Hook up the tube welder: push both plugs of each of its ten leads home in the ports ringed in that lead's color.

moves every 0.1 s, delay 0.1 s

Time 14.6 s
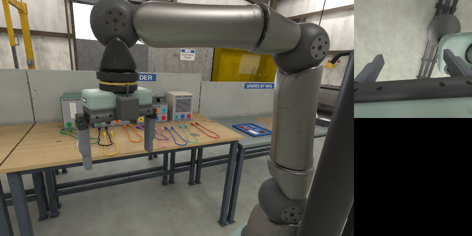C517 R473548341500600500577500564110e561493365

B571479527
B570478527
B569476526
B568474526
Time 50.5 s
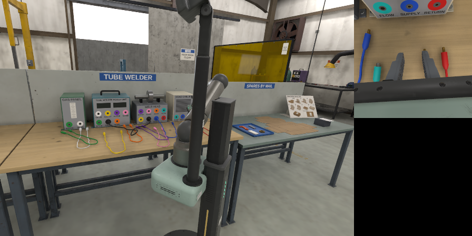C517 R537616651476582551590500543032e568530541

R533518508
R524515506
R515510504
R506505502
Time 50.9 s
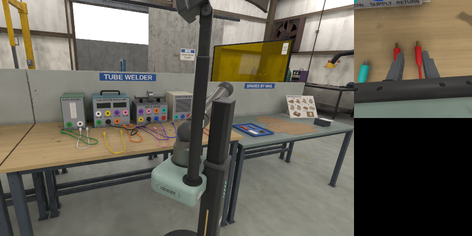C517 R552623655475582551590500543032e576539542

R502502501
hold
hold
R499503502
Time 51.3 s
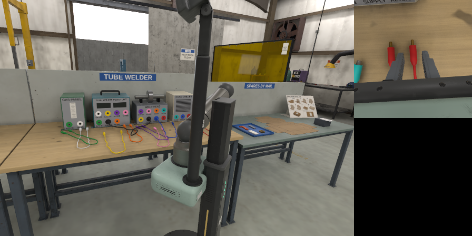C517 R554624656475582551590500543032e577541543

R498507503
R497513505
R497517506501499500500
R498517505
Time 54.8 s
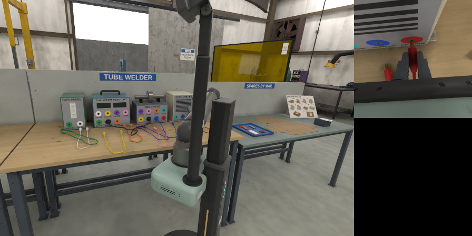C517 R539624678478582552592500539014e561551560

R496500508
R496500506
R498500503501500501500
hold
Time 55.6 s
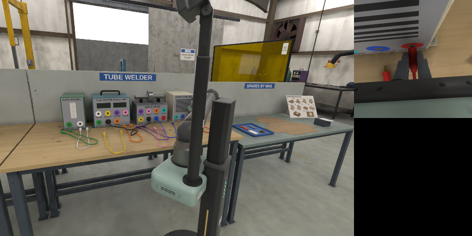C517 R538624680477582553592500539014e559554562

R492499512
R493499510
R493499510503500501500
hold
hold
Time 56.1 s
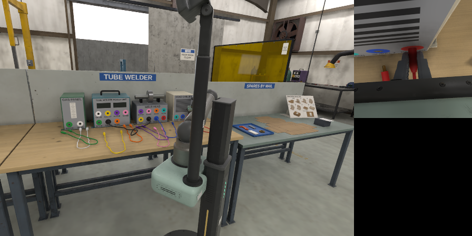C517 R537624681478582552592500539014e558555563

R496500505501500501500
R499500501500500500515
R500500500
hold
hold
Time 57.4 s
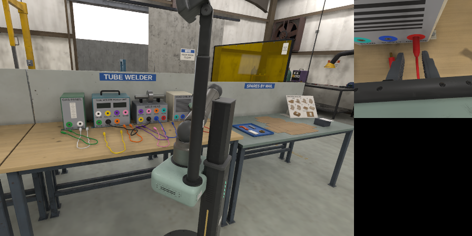C517 R538615671475582551590500544032e563543554

R476522483500494501500
R484523493
R493516498500499500500
R498509500
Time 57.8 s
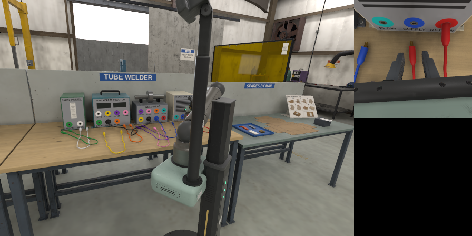C517 R528622663471582549586500551032e565541552

hold
hold
hold
R499503502
R498507504
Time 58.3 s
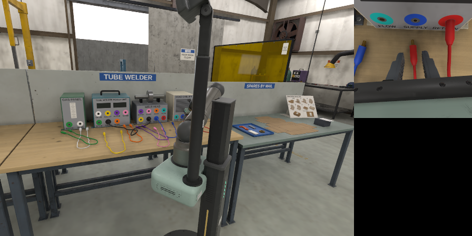C517 R528624663471582549586500551032e565542552

R497513505
R497517506500501500500
R498516505
R498512503
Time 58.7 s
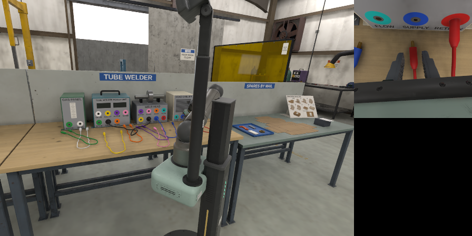C517 R526629665471582550586500551032e564545555

R499507501
R500504500
hold
hold
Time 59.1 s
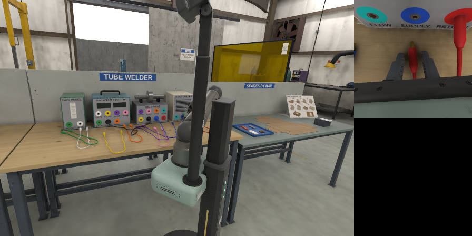C517 R526633666471582550586500551032e563547557

R501501500500500500468
hold
hold
R500501500
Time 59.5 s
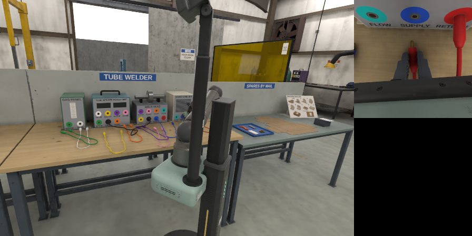C517 R526633666471582550586500551014e564547557

R500500500
R500495499
R499489496
R493482491500501500500
R485479485
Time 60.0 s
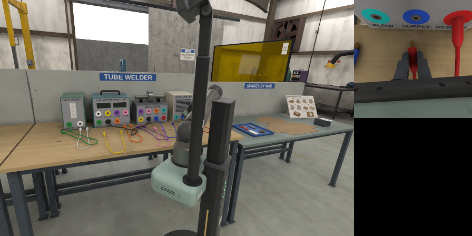C517 R525629664471582550587500550014e563543555

R472482480499502500500
R462489477499504500500
R455494478499505500500
R454496479499505500500
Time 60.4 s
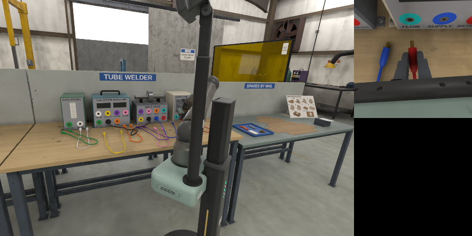C517 R510623654474582551589500545014e551529551

R454498481499505499500
R454500484500504499500
R456501491500503500500
R461501499
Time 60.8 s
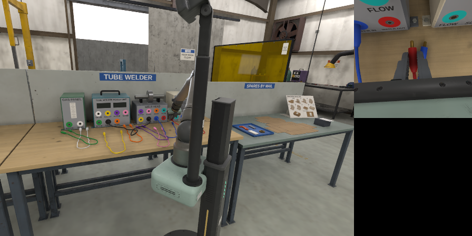C517 R492623647477582552591500540014e536522549

R473501507
R486501513
R494501512
R497500506
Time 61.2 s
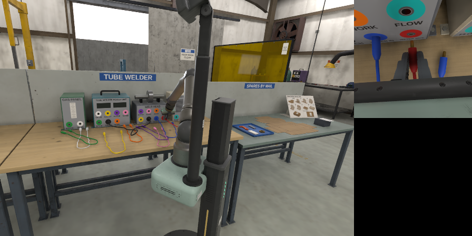C517 R482623651478583552592500540014e525523552

R499500502
hold
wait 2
R500499501
R499500503
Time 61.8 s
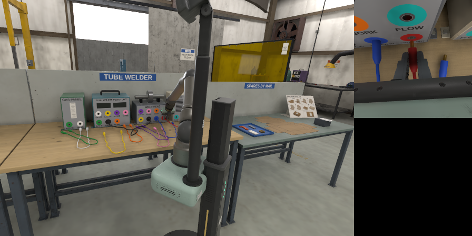C517 R481623652477582552592500540014e525524553

R498501505e502504504
R497502506e501505505
R497501508e499506505
R496500508501500500500e498505504
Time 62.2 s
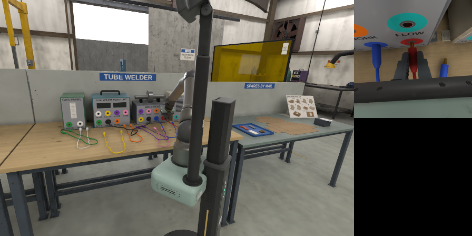C517 R480624654477583552592500540014e525525554

R497499507
hold
hold
R497499506502500501500
R496499508
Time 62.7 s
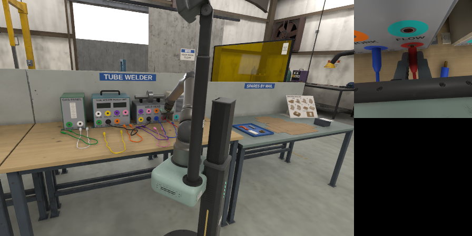C517 R480624655478583552592500540014e525527555

R495499510503500502500
R494499512
R495499511
hold
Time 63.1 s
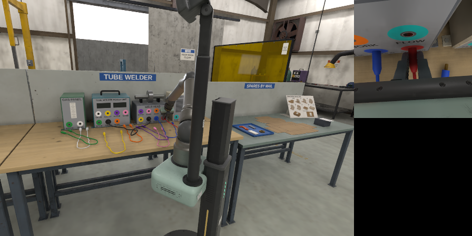C517 R479624656477582552592501540014e525528556

hold
R498499504501500500500
R499500501500500500515
R500500500
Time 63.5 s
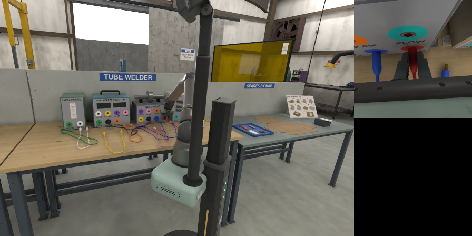C517 R479624656477582552592500540014e525528556

hold
R500500500
R500499499
R502496495
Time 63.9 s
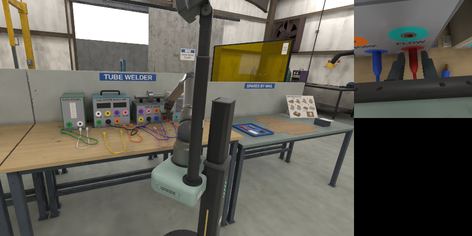C517 R479624656477582552592501540029e525527556

R505491490
R510485482500501500500
R518480476500503500505
R530482474500505500500
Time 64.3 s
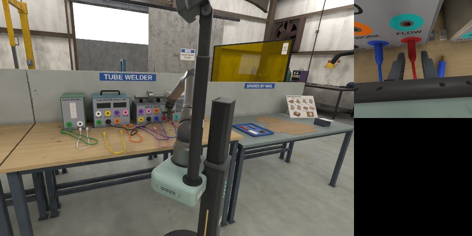C517 R483619651478582553592500538030e526523552

R542489476500506500500
R549495479500507500500
R551499482500507500500
R551505484499507499500
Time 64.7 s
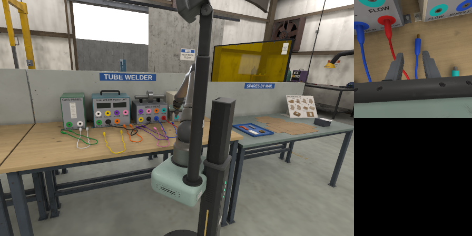C517 R501614641483582555596500529034e533513540

R550511485499507499500
R542516488500506500500
R535520491500505500500
R524517495
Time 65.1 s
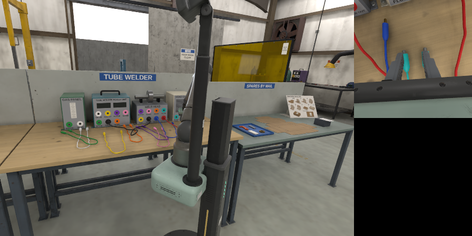C517 R522620635488582556598500520034e540511536

R514511497
R507506499
hold
hold
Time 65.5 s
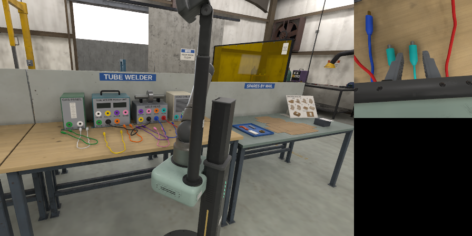C517 R527624634489582556598500519034e543513537

hold
R500503502
R499507504
R499513505
R499516506
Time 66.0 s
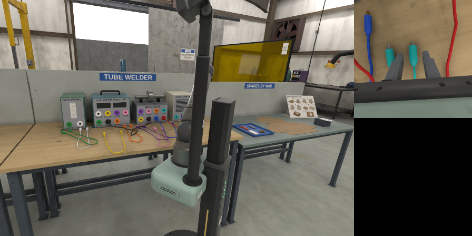C517 R527626635489582556598500519034e543514538

R499516505
R500512503
R500507501
R500503501
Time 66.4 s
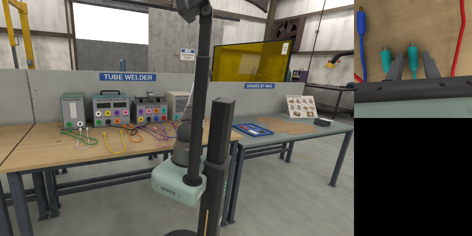C517 R527632637489582556598500519034e542517543

R500501500
hold
R500500500500501500466
hold
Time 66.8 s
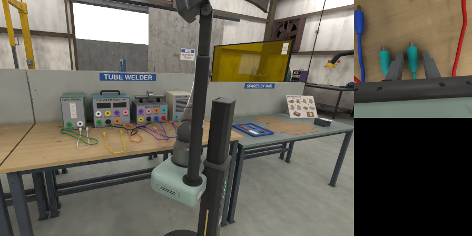C517 R527633637490582556598500518034e541518544

R500500500500500500500
hold
R500499500
R500494499
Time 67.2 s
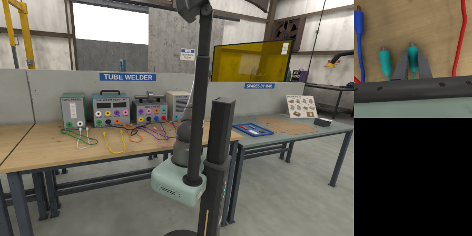C517 R527633637490582556598500518016e541518544

R499487499500499500500
R494479506500496500500
R487476517500493500500
R479483531500490500500
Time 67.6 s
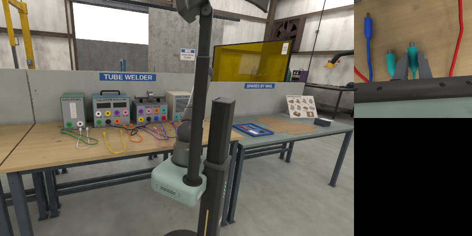C517 R525626639488582556598500522016e543516541

R473493541499488500500e518529523
R474499544499490500500
R478501541500492501500
R482501532
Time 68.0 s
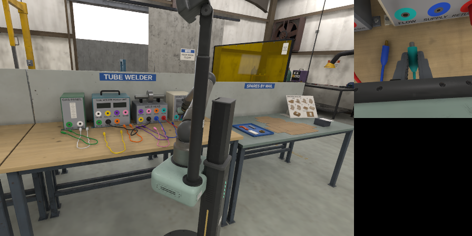C517 R513623658478583552592500539016e549530552

R490501522501499500500
R493500513
R497500507
hold
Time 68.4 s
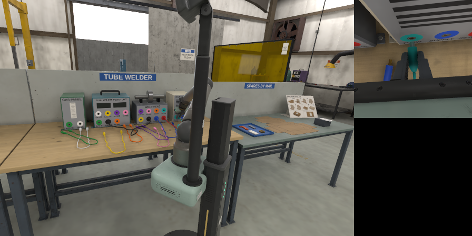C517 R509623665478582552592500539016e547535557

hold
R500500500
hold
hold
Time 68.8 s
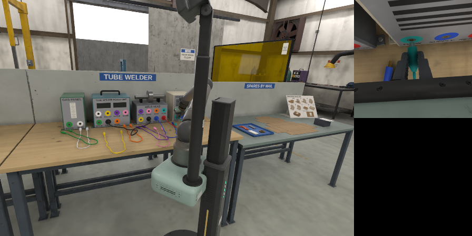C517 R509623665478582552592500539016e547535557

R500501501
R499501502
R498502504
R498502506
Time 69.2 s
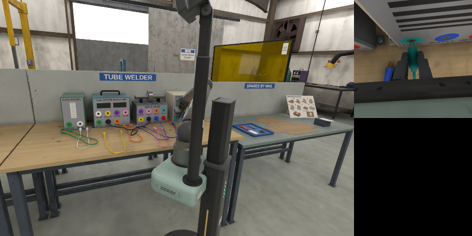C517 R509624666478582552592500539016e547535557

R497502507
R496501508501500500500
R496501508
hold
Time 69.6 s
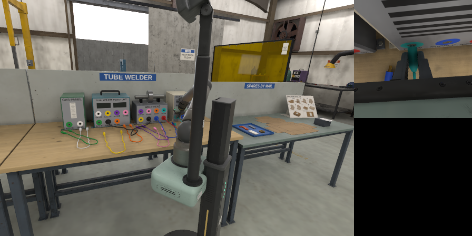C517 R508624667478582552592500539016e546537559

hold
R496501508
R495501510502500501500
R495500510
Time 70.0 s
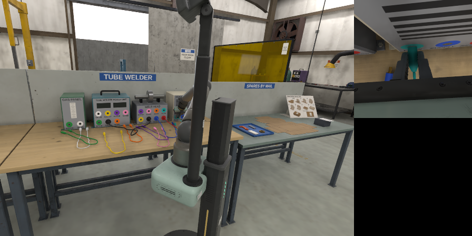C517 R508624668478582552592500539016e545538560

R494500511502500501500
hold
hold
R497500506501500501500
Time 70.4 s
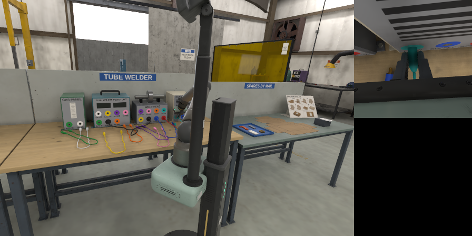C517 R508624668478582552592500539016e545538560

R500500501500500500515
hold
hold
hold
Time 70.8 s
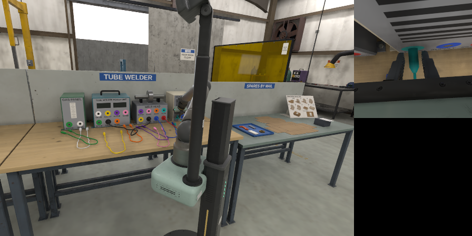C517 R507624669478583552592500539031e545538560

R501499498
R502496495
R504491490
R505484481500503500500
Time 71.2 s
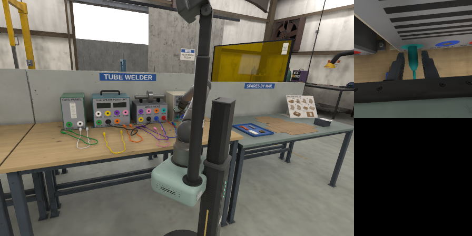C517 R508623667478582552592500539031e545537559

R502479472500507500500
R489482466500510500500
R475492466500511500490
R472508474500511500500
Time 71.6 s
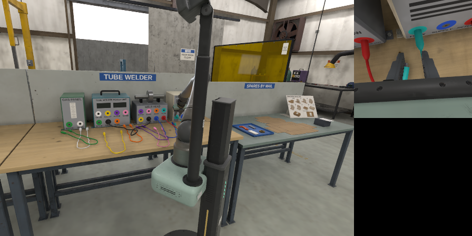C517 R506615655484582555596500528031e541523549

R478520484500510500500
R488522494500506500500
R494516499
R500509500
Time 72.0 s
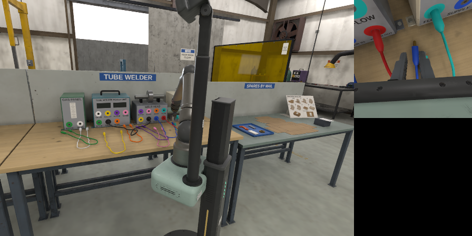C517 R498623649490582557599500517021e522518548

R500503500
hold
hold
R500501503500500500511
R500502507
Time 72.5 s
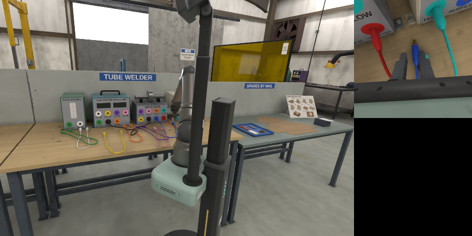C517 R498624649490582557599500517021e521518548

R500505512
R501508515
R501513513
R500516508
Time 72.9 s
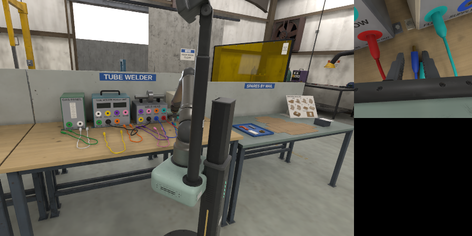C517 R498626653490582556599500517032e522522552

R500514504
R500510502
R500506500
R500502499
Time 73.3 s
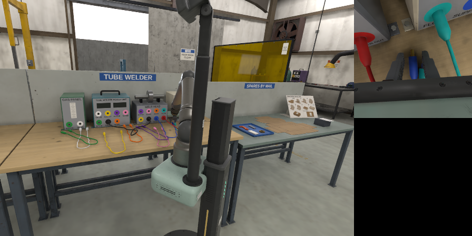C517 R498632656490582557598500517032e521526555

R501501497
R501500494
R502500491
R502501491
